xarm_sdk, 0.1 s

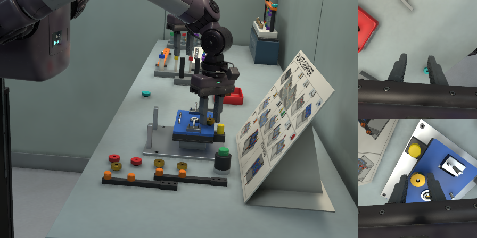R 569 -67 84, 0 0 -100, -75 -66 0, 33. L 441 304 182, 0 0 -100, -74 -67 0, 36. Base. Camera 653 -1411 525, -12 94 -32, 99 14 6
right.set_servo_cartesian([569.2, -67.0, 83.9, 179.8, 0.1, -49.0])
right.set_gripper_position(258)
left.set_servo_cartesian([440.6, 304.2, 181.7, -179.9, 0.0, -47.6])
left.set_gripper_position(279)
base.move(0.0, 0.0, 0.0)

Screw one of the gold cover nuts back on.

right.set_servo_cartesian([568.4, -67.7, 83.4, 179.8, 0.0, -49.0])
right.set_gripper_position(3)
left.set_servo_cartesian([440.6, 304.1, 181.8, -180.0, 0.0, -47.6])
